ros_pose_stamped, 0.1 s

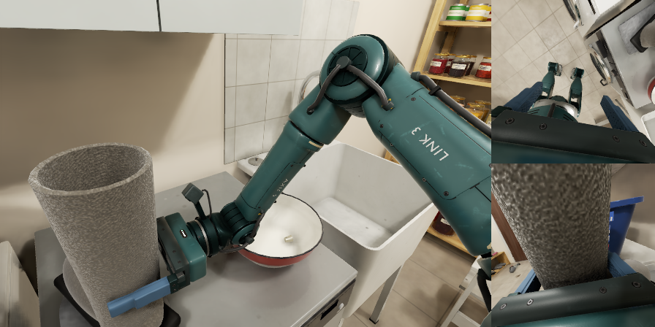R 504 -328 1035, 75 66 -1, 66 -75 5, 95. L 284 -43 1212, 0 0 -100, 0 -100 0, 110. Camera 298 -107 1350, 10 -88 -47, -99 -14 4
right_pose: {position: {x: 0.5043, y: -0.3280, z: 1.0348}, orientation: {x: -0.657, y: -0.267, z: -0.666, w: 0.231}}
right_gripper: {position: 0.0954}
left_pose: {position: {x: 0.2844, y: -0.0434, z: 1.2121}, orientation: {x: 1.000, y: 0.000, z: 0.000, w: 0.000}}
left_gripper: {position: 0.1100}

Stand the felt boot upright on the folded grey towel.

right_pose: {position: {x: 0.5042, y: -0.3293, z: 1.0316}, orientation: {x: -0.659, y: -0.264, z: -0.665, w: 0.231}}
right_gripper: {position: 0.0857}
left_pose: {position: {x: 0.2850, y: -0.0439, z: 1.2118}, orientation: {x: 1.000, y: 0.000, z: 0.000, w: 0.000}}
